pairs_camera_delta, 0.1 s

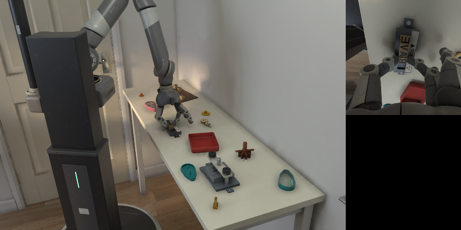R -12 38 1560, 10 89 45, 91 -26 31, 19, tips 0 -23 175, 30 99 175, 0 19 178, -30 94 176. Base. Camera 749, -5 -90 -43

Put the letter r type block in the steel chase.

position x=+0 y=+1 z=+0 grip=-15 thumb thumb_x=+0 thumb_y=+0 thumb_z=+0 index index_x=+0 index_y=+0 index_z=+0 middle middle_x=+0 middle_y=-1 middle_z=+0 ring ring_x=+0 ring_y=+1 ring_z=+0 | base forward=+0 left=+0 turn_left=+0.0
